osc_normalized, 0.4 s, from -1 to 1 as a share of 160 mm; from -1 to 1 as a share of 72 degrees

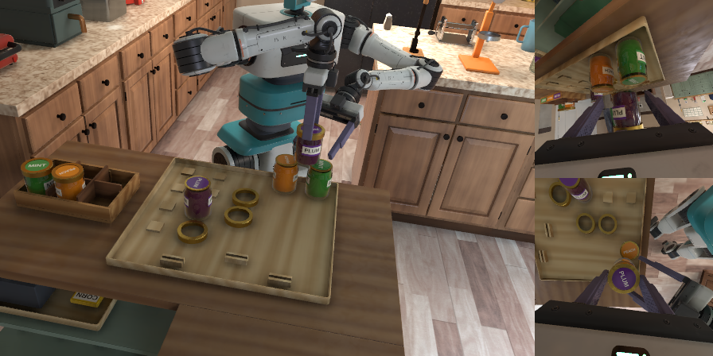R 409 -200 1113, 0 0 -100, -62 79 0, 71. L 398 -165 1042, 31 -83 -47, 94 34 0, 95. Base. Camera 1176 -938 1636, -66 52 -54, 58 81 8

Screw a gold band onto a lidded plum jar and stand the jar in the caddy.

[-0.001, 0.005, 0.002, 0.000, 0.000, 0.009, 0.02, 0.083, -0.235, -0.019, 0.000, 0.000, 0.000, -0.49, 0.000, 0.000, 0.000]
